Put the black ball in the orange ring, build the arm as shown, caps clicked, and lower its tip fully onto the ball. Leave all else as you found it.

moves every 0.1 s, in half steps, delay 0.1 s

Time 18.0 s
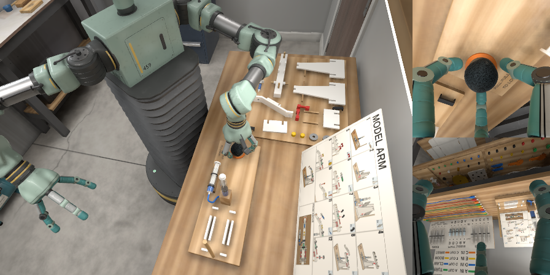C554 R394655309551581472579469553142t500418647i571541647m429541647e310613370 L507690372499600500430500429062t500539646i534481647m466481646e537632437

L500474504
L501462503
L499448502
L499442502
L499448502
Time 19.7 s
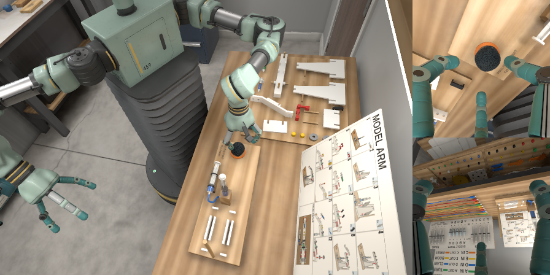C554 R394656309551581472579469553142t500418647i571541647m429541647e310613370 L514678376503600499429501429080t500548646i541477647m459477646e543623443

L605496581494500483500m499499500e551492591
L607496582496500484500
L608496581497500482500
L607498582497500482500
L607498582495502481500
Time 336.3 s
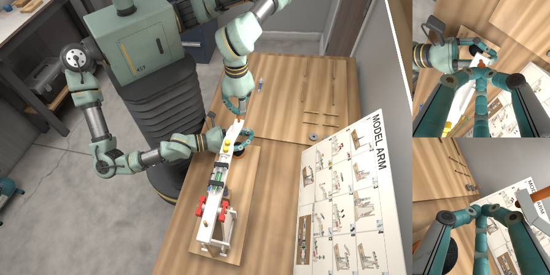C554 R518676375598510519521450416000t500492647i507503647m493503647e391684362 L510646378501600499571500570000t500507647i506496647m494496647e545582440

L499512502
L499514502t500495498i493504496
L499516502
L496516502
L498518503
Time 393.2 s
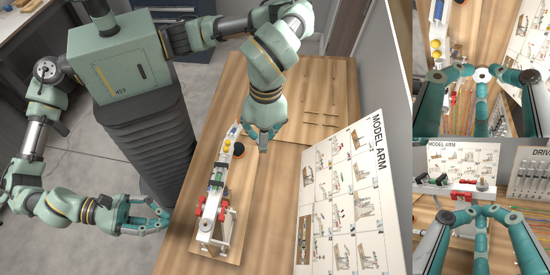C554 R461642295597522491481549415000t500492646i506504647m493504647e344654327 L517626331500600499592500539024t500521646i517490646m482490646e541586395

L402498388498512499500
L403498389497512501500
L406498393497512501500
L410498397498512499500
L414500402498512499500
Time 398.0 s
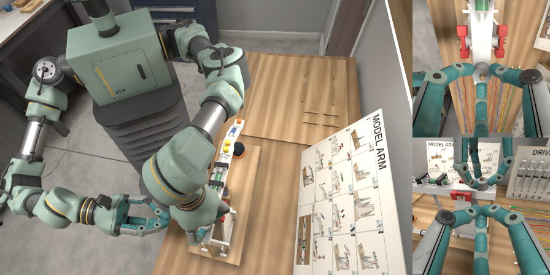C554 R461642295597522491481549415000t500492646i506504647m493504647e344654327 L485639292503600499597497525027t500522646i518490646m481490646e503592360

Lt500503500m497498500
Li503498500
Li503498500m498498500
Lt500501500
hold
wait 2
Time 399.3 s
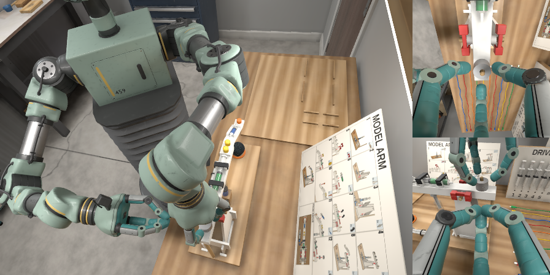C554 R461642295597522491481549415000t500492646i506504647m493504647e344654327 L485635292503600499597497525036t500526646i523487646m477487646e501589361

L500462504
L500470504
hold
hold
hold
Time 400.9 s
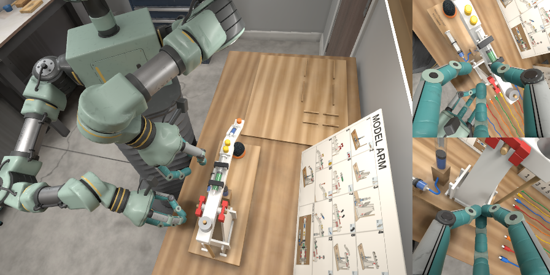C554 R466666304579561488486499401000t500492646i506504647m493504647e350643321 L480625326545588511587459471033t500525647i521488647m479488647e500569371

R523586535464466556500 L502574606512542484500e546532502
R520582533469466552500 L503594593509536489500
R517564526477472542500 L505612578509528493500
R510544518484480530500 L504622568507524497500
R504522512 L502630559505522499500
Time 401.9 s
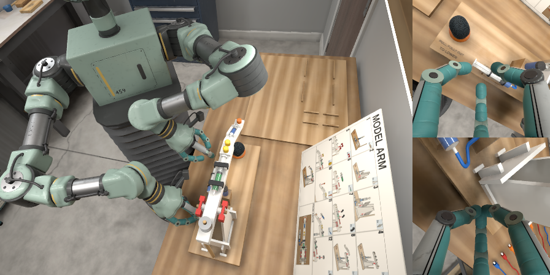C554 R470687311551585486518474405000t500492646i506504647m493504647e370632318 L482674358558582496560454434034t500525647i521488647m479487647e512599363

L499538518
L499516509
R499496502
hold
hold
hold
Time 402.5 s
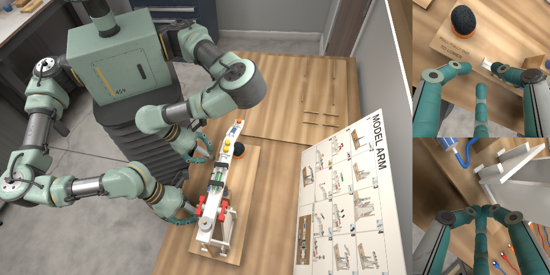C554 R470686311551585486518474405000t500492646i506504647m493504647e370632318 L482679360557582495559455433034t500525647i521488647m479487647e512603362

hold
L500496500
R496498502 L498496499
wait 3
R501498503
L501498503
R504502500 L503502502
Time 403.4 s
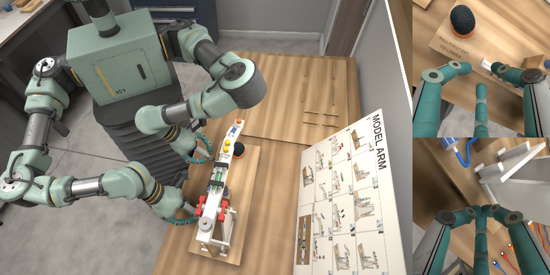C554 R470686311551585486518474405000t500492646i506504647m493504647e369632318 L482679359557582495559455433034t500525647i521488647m479487647e512603362

R507510500 L506508501
R514518499 L512518500
R520526498 L519526500
R521526496499500502500 L523534500498502499500
R517524499 L526536499
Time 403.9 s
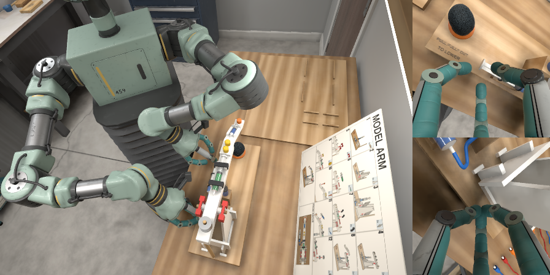C554 R472690310551585487518474405000t500492646i506504647m493504647e372634318 L483682359557582495559455433034t500525647i521488647m479487647e513605362

R510518499 L522532499
R503514502 L516524500500500500500
R499510502 L509514501
R499508502 L506508501t500495500i496502500m504502500
R499510502t500509496i489494493m511493493 Lt500494500m504503500
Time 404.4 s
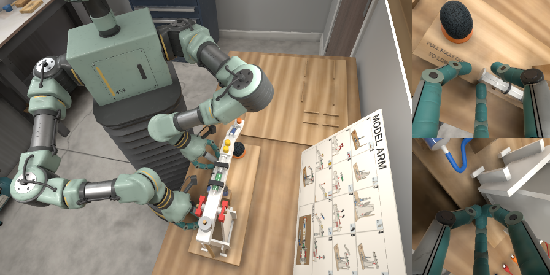C554 R475694310551585486519473405000t500493646i506504647m493504647e374636319 L488689358557582494558455432034t500525647i521488647m479487647e516609363

Rt500513494i483490489m517490489 Lt500494500i496503500m505503500
R497510501t500514493i482490488m518489488 Lt500494500i496503500m505503500
Ri482489488 Lt500494500i496503500m505503500
Lt500494500i495502500m505503500
Lt500500499i495502500m500500499
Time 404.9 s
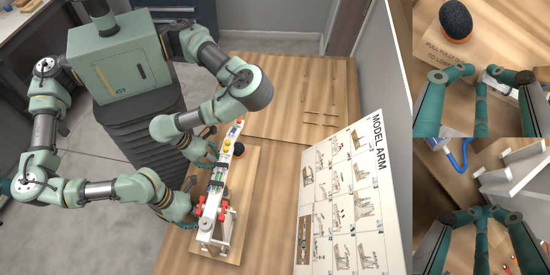C554 R475694310551585486519473405000t500495646i506504647m495504646e374637319 L488689358557582494558455432020t500517647i516491647m484491647e517610364

Rt500513493m518488488 Li495502500m500500499
Li495503500
Li495503500
Li495503500
Li495503500
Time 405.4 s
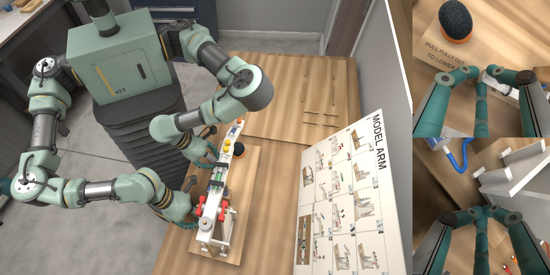C554 R475694310551585486519473405000t500495646i506504647m495504647e374637319 L488689358557582494558455432015t500518647i509494647m484491647e517610364

L500498504t500498499i498502498m503501499
L500498507t500494498i494504496m507504497
L501498510t500491496i491505493m512506494
L503498511t500489495i490505493m514506493
L502498515t500489495i489506493m515506493
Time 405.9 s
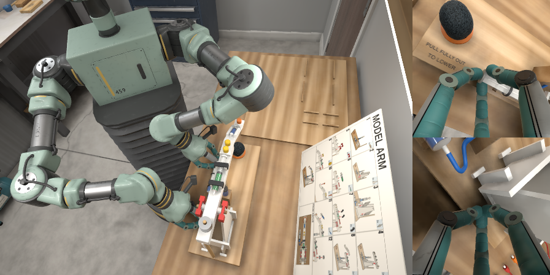C554 R475694310551585486519473405000t500495646i506504647m495504647e374637319 L489689359557582494558454432010t500517647i505497646m485493646e517610364

L504496516t500488494i488507492m515506492
L503496518t500487494m516506492
L504496516m515506492
L502496515t500488494i488508491
L502496515
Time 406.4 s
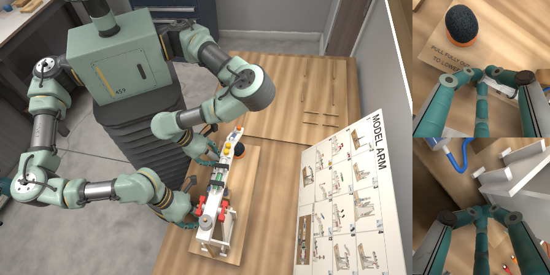C554 R475694310551585486519473405000t500495646i506504647m495504647e374637319 L489689361557582494558454432008t500515646i505497645m486494646e518610364

L501496517
L501496517
L502496515
L502496513
L501496510
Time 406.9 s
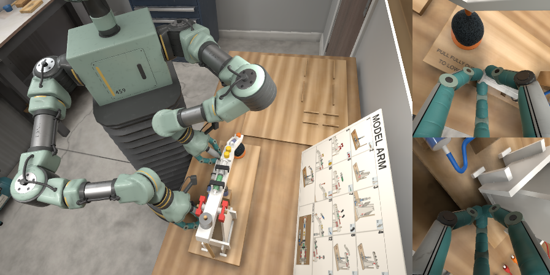C554 R475694310551585486519473405000t500495646i506504647m495504647e374637319 L490689364557582494558454432008t500515646i505497645m486494646e519610365

hold
Li489508492m516505492
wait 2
Lt500494497i494504496m508503496
Lt500501500i499500500m500501500
Lt500501500i501499500m499499500
Lt500502500i503499500m498498500
Lt500503500i504498500m498497500
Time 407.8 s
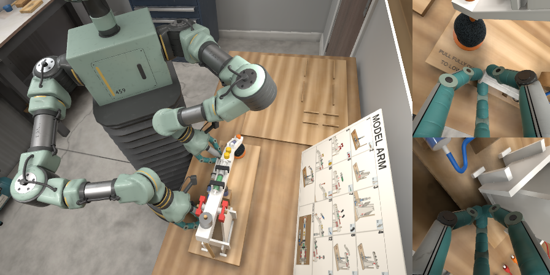C554 R475694310551585486519473405000t500495646i506504647m495504647e374637319 L490689364557582494558454432011t500518647i505497646m484494646e519610365

Lt500507500i511494501m494495500
Lt500508500i513492501m494493500
Lt500505500m494493500
Lt500499500i507496501m499497500
Lt500498500m502500500
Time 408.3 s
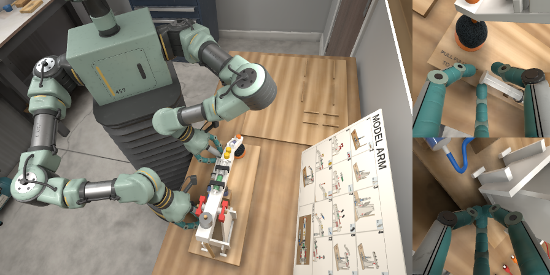C554 R475694310551585486519473405000t500495646i506504647m495504647e374637319 L490689365557582494558455432032t500526647i517490646m477487646e519610365

Lm503502500
hold
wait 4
R497506501t500520488i474484480m525484480 L497496501
R497502501t500525484i468481472m531481472 L495492501
R495492501t500525483i468481471m532480471 L486480503
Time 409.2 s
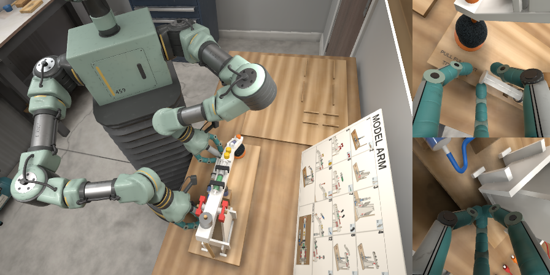C554 R475694310551585486519473405000t500495646i505504647m495504647e374637319 L490689365557582494558455432031t500524647i520488647m479488646e519610365

R492480502 L479468504
R483462506 L469456505
R478450510 L465452507
R476454509 L470458508
R481464508 L479470504
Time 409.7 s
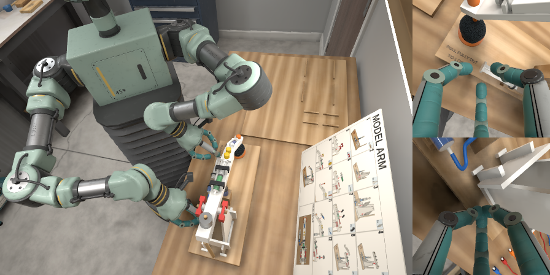C554 R471687311551585486519473405000t500495646i505504647m495504647e371632318 L484681365557582494558454432031t500524647i520488647m479488646e514605363

R488478504 L489482503
R495488504
Rt500522484i471482474m529482474
Rt500516489i477487482m523487482
R499498502t500510494i485491490m515491490
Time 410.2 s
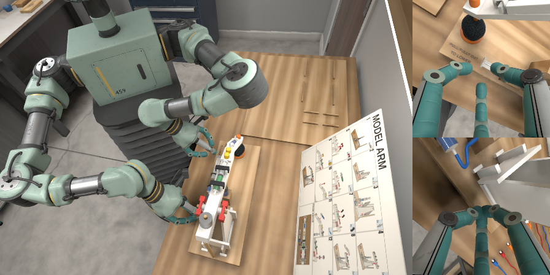C554 R470685311551585486519474405000t500495646i505504647m495504647e370630318 L483679365557582494558455432031t500524647i520488647m479488646e513604362

R499496502t500506496i490494493m510494493 Lt500504500i504498500m496498500
R493490503t500495499i500500497m500500497 L493492503t500512500i511494500m489494500
R487482506t500475501i520511501m480512501 L487484506t500519500i517490500m483490500
R476470509t500465501i528516501m472517501 L476470509
R465458512t500472501i531518501m468518501 L465458512
R457446514t500481499m479512499 L457446514
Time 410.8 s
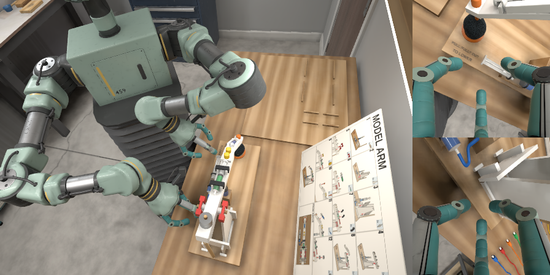C554 R468682312551585486519474405043t500467647i524514648m476515648e368629317 L481676366557582494558455432067t500542647i535479647m464479647e511603362

R451440515m489506499 L451440515
R451442515m497502499e453472500 L451442515
R457446514t500499500i501500500 L457446514
R465458512 L465458512
R476468509 L476470509
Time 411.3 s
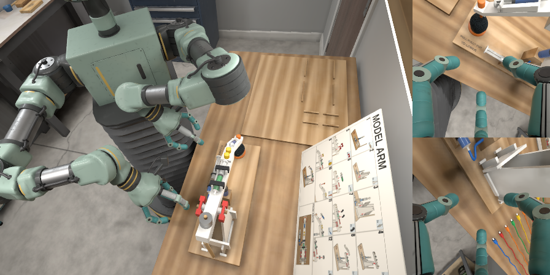C554 R458670314551585486518473405074t500455646i539523647m461523646e359622317 L471664369557582494558454432071t500544647i538478647m462478646e503596359

Rt500501500i499500499m500499500 L487482506
R495490504
Ri499500500
hold
hold
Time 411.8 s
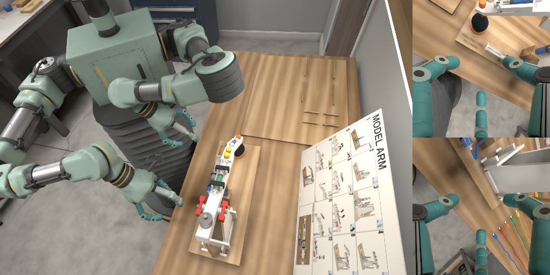C554 R455667315551585486519474405073t500456646i538522647m461522646e355619317 L468661369557582494558455432071t500544647i538478647m462478646e500593358

hold
hold
hold
hold
hold
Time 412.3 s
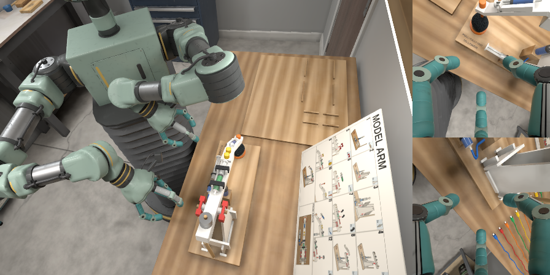C554 R455667315551585486519474405072t500456646i538522647m461522646e355619317 L468661369557582494558455432071t500544647i538478647m462478646e500593358

done
